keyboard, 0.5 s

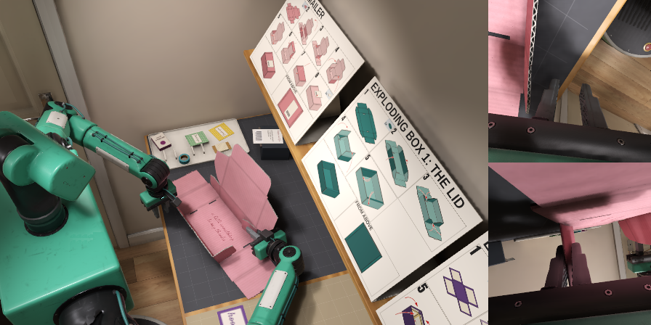R 70 1294 811, -56 36 75, -80 0 -60, 7. L -237 1295 877, -1 100 0, -79 -1 -61, 27. Base. Camera 1335, 3 76 65, 100 -4 0

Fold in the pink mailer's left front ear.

R> x7 L> d49 f2 w15 z52
